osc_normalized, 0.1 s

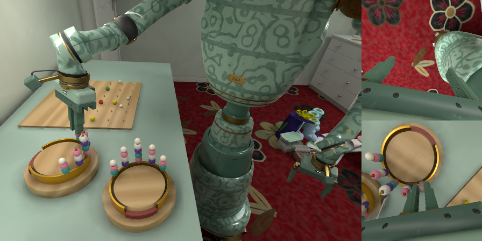R 559 -291 924, 17 -2 -99, -11 -99 0, 13. L 88 354 655, -1 1 -100, 0 -100 -1, 110. Base. Camera 803 160 1282, -72 -39 -57, -53 85 8

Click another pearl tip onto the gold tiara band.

[0.000, 0.000, 0.000, 0.000, 0.000, 0.000, 0.49, 0.000, 0.000, 0.000, 0.000, 0.000, 0.000, -1.00, 0.000, 0.000, 0.000]
